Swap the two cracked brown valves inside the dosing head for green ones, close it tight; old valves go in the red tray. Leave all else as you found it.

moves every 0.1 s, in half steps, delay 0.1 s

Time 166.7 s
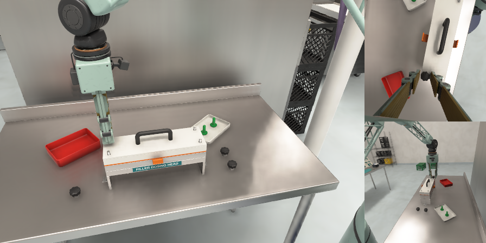C535 R443619413500600500523500403038e539475381

R500500500500424500500
R500498500500420500500
R500498500500420500500
R500498500500420500500
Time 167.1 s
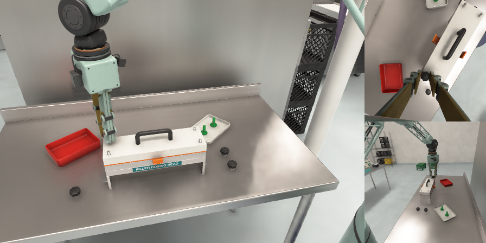C535 R442619413500600500562500422030e539475381

R500498500500422500500
R500498500500422500500
R500498500500420500500
R500498500500420500500
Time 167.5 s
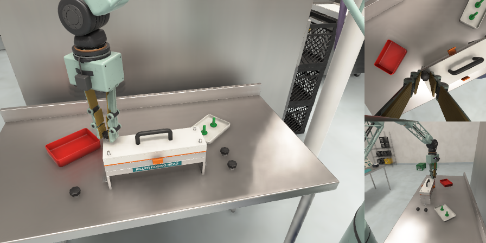C535 R443619413500600500595500469030e539475381

R500498500500422500500
R500498500500422500500
R500498500500422500500
R500498500500420500500
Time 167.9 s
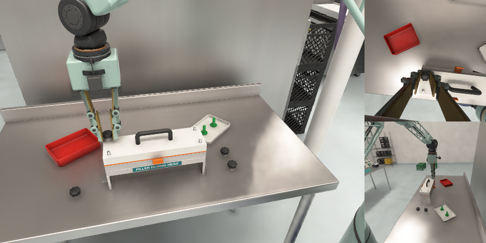C535 R443619413500600500596500528030e539475381

R500498500500420500500
R500498500500422500500
R500498500500422500500
R500498500500420500500
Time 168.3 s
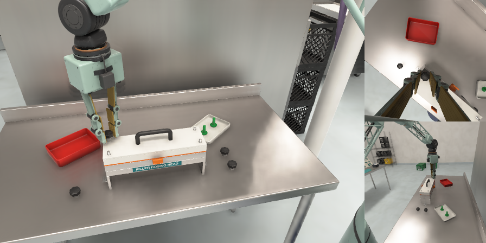C535 R443619413500600500564500577030e539475381

R500498500500420500500
R500498500500422500500
R500498500500422500500
R500498500500420500500
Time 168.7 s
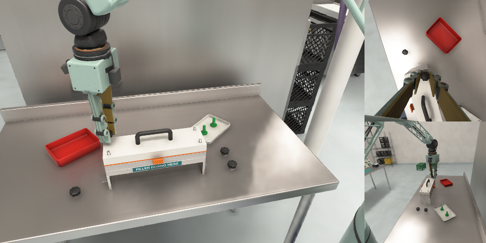C535 R443619414500600500511500599030e539475381

R500498500500420500500
R500498500500422500500
R500498500500422500500
R499498498500420500500
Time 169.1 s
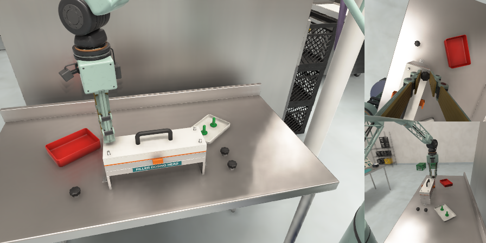C535 R443619414500600500454500589030e539475381

R499498498500420500500
R499498498500420500500
R500498500500422500500
R500500500500422500500
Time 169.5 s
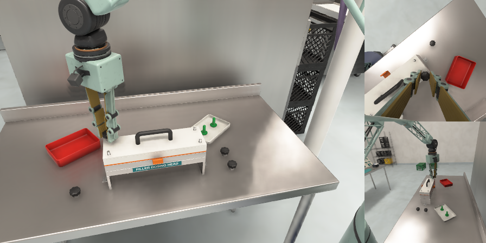C535 R443619414500600500412500548030e539475381

R500498500500420500500
R499498498500420500500
R499498498500420500500
R499498498500420500500
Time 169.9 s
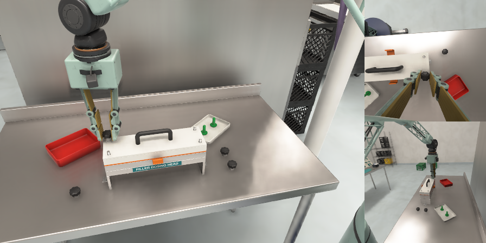C535 R443619414500600500400500491030e539475381

R500498500500422500500
R500498500500422500500
R500500500500422500500
R500500500500426500500
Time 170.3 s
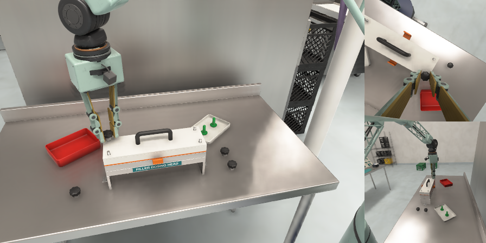C535 R442619414500600500422500437030e539474381

R500496500500454500500
R502490499500482500500
hold
R500498500
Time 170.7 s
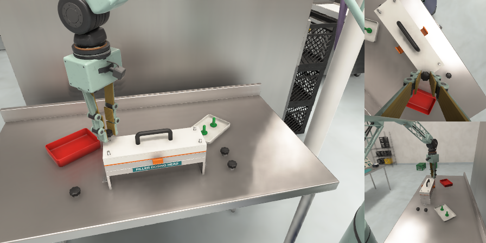C535 R443618414500600500450500414030e539474381

hold
hold
R498480501500506500500
R494464500500514500500
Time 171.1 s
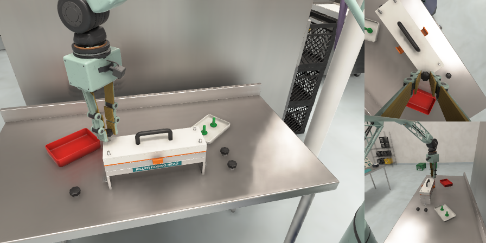C535 R443618414500600500450500414030e539474381

R482464496500536500500
R464484493500558500500
R444512491499572498500
R429538490500576500500
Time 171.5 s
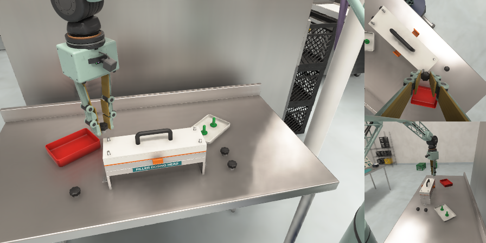C535 R439612413500600500429500429030e539474380

R424564487500576500500
R428578486501578502500
R437590489501578504500
R449598492502578506500
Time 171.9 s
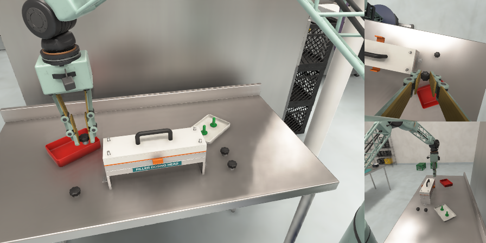C535 R424623410503600500402502479030e524488381

R463600496502576506500
R473596496501574504500
R484578497501558504500
R493558498501538504500
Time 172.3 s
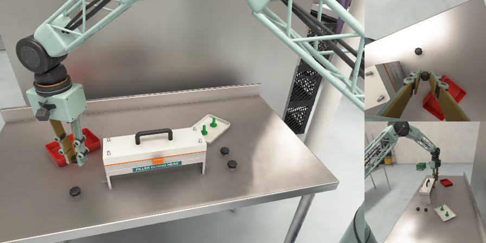C535 R415643409502600500406502535030e514502382

R500538500501518504500
R500526500
R502514499
R500504500500500500500
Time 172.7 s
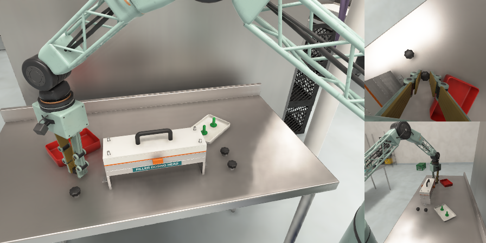C535 R414653409500600500414500551030e511506382

hold
hold
R500502500500500500515
hold
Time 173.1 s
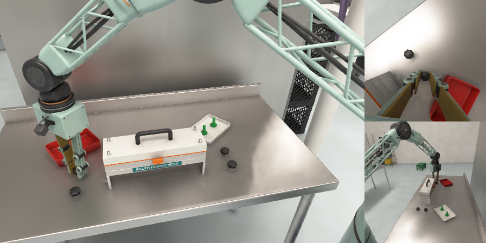C535 R414653409500600500414500551030e511506382

hold
hold
hold
hold
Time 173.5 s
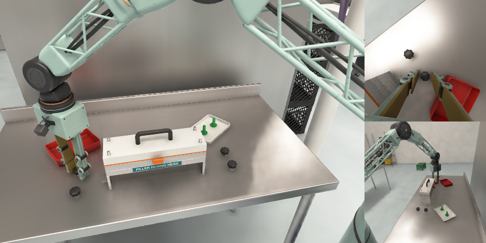C535 R414653409500600500414500551045e511506382

R500490500
R500470500
R502442499500502500495
R506418500500504500500
R520406502500508500500
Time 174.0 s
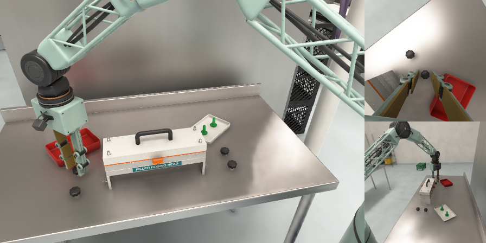C535 R414647409500600500414500551045e513503382

R533404504499512498500
R547408503499516498500
R560416503499522498500
R571422506499526498500
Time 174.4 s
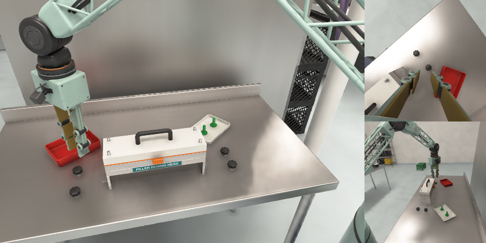C535 R421627409499600500419499558040e523490380

R578428508499530496500
R582436506499532496500
R589442506499536496500
R593448507499540496500
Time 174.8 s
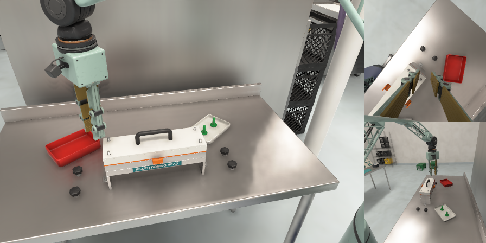C535 R437612411498600500433499574040e539474379

R597456508499540496500
R602468508498536494500
R604478508498530494500
R597496508498526494500
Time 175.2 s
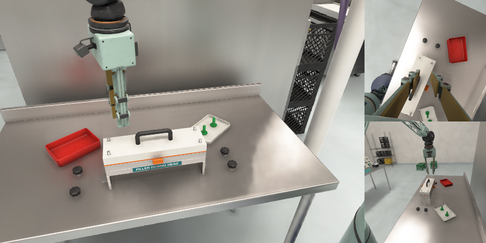C535 R457602412498600500456499590040e556461377

R587512507499524496500
R563536506501520496500
R541554503500514494500
R518560503501508496500
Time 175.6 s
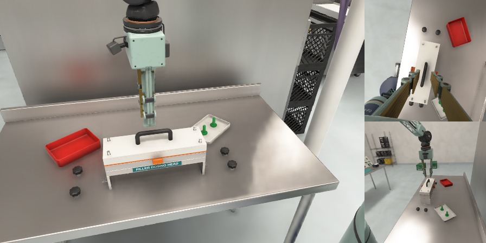C535 R475604413498600500472499596040e568454376

R506556500499506496500
R502544499
R500532500
R500518500502500499460
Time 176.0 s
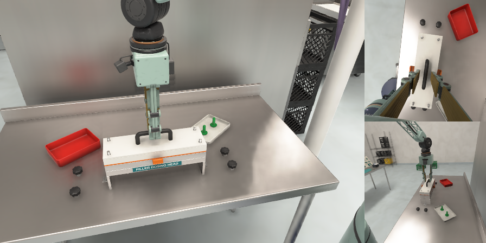C535 R477616414500600499477501597040e563457379

R500508500
hold
hold
R500500500
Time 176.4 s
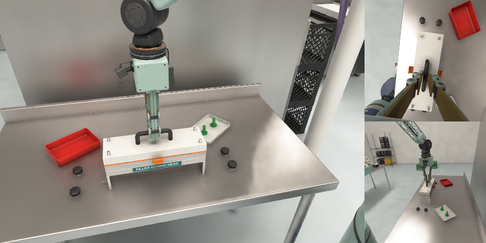C535 R478618414500600500477500597013e561458379

hold
hold
hold
R500480500
R500458500
